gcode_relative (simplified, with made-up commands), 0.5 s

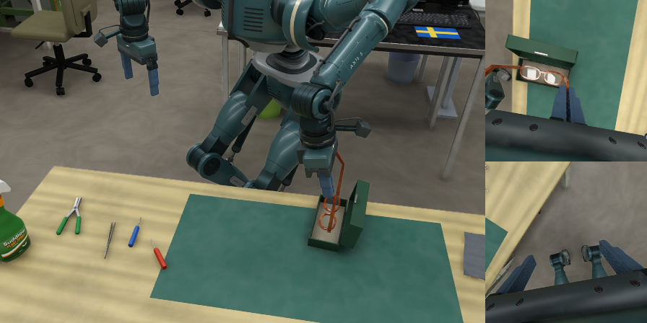R 468 3 218, 0 0 -100, 0 -100 0, 110. L 383 562 162, -14 21 -97, 86 51 -1, 3. Camera 1025 996 805, -54 -59 -60, -74 67 1

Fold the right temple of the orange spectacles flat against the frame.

T2 G91 G1 X-0.3 Y0.4 Z-31.1 A0.2 B0.2 C0.3 S19.6
